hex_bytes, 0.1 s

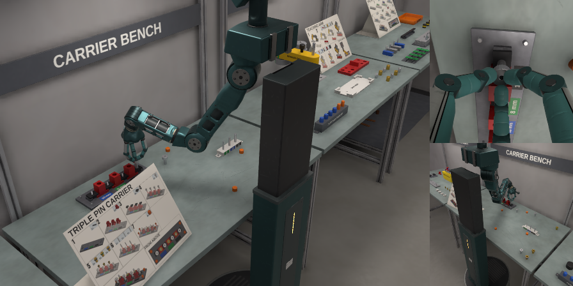R -353 1088 1683, 0 100 0, 41 0 -91, 13, tips 0 -15 153, 11 6 150, -14 8 153. Base. Camera 1174, -1 52 85, 100 1 0

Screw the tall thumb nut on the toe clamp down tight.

8008008008097FEA89E4880080080081180C803800800800800800800
